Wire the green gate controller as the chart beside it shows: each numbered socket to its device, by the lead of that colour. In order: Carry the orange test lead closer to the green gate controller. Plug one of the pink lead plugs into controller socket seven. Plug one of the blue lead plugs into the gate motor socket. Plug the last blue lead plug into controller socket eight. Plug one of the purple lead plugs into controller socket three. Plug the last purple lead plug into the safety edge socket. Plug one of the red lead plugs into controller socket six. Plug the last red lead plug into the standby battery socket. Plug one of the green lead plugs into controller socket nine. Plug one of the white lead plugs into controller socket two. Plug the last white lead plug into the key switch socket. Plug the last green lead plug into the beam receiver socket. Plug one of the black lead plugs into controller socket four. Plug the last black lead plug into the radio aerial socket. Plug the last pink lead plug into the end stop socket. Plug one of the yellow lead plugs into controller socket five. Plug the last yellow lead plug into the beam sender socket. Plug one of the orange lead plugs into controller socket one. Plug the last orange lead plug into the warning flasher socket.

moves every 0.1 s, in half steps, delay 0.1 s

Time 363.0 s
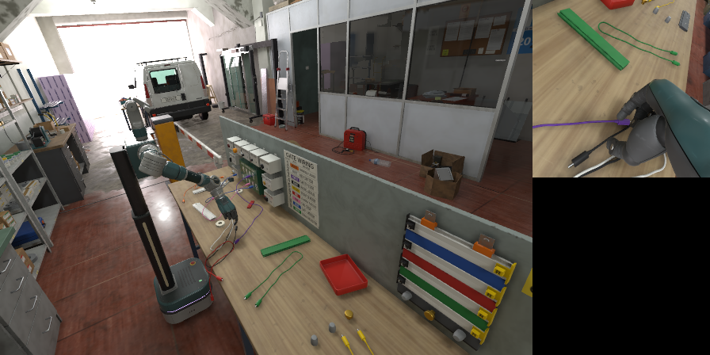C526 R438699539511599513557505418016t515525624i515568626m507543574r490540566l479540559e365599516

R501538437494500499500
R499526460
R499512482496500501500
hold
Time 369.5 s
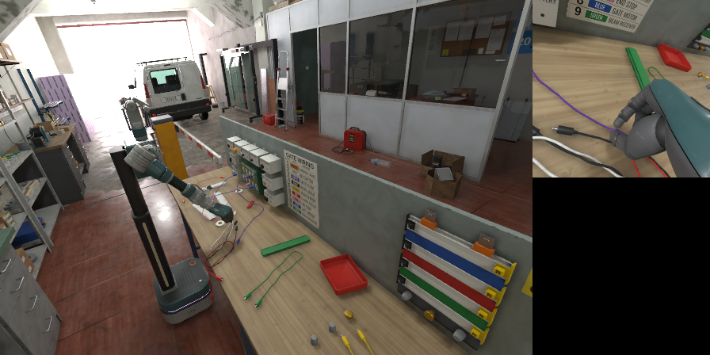C526 R432699536513598513597490480003t515533624i516558625m506544568r490540560l478541554e354590515

R542530450498500513500m500500505l500499504
R533530456504502513500t500498500m500500502r500500502
R521524470506502509500i500501500r500500502l500500502
R511514482503500506500r500500502
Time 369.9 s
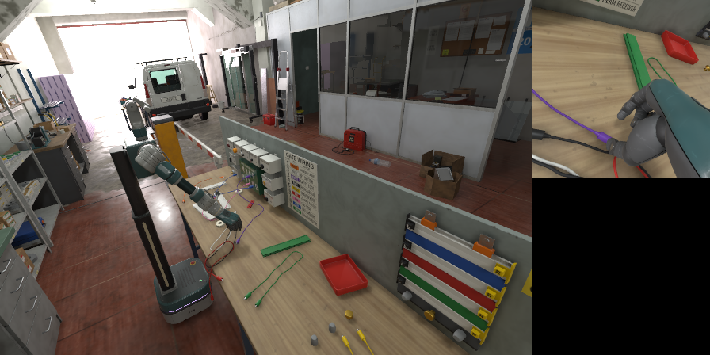C526 R441706526503599513598500479017t515524624i515570626m506544574r490541564l478539559e363593518

R503506493r500500502
R500500498500500500500
hold
hold
R497526505500506500500t500502500i500497500
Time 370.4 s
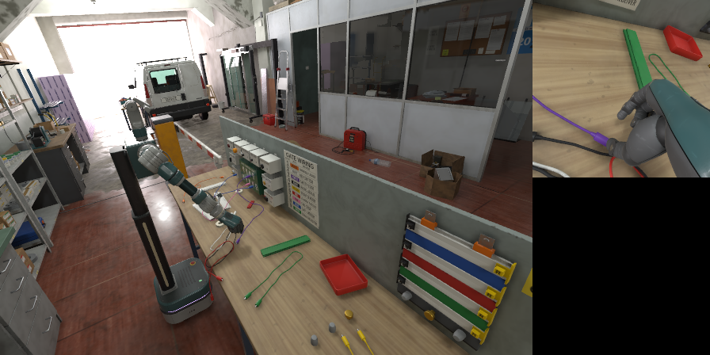C526 R442707524502599514598501480017t515524624i515570626m506544574r490540566l479539560e366595518

R496554509500510500500
R496570509500510500500t501507499i501491498m500500499r500500499l500500498
R497562507t500503500i500498500m500500501r500499500l500500499
R497538507t500504499i500495499m499500500r500500499
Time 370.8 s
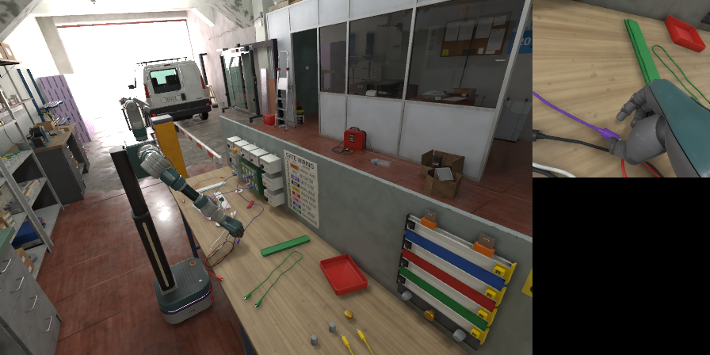C526 R442716525502599514597502475013t515527624i515566625m506544574r490541566l479539560e367603517

Rt499499501i499503501m500500501r500500501l500500501
R496498501498502500500t500503499i500496499m500500499r499500500
Rt500499501i500503501m500500501r500500501
R498498500i500502500
